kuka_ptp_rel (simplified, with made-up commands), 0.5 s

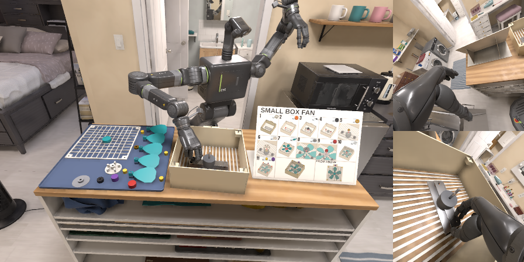R joints 120 81 -121 107 81 -49 19, 479 -397 40, -1 -1 -100, 98 18 -1, 30, tips 15 24 125, 24 69 125, 6 69 125, -10 40 66, -21 39 60. L joints 18 136 47 104 133 -92 42, 262 239 442, 0 0 -100, -100 0 0, 96, tips 15 12 123, 21 -106 124, 4 -106 125, -13 -107 122, -28 -104 102. Torso joints 271. Base. Camera 1128 -680 640, -76 35 -55, 40 92 3

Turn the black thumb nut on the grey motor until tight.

R: PTP_REL {A1 -6.91, A2 -3.69, A3 5.63, A4 -13.23, A5 30.69, A6 -5.49, A7 -51.28}
R: GRIP(29.6)
L: PTP_REL {A1 0.08, A2 -0.05, A3 0.00, A4 0.03, A5 0.01, A6 -0.05, A7 0.01}
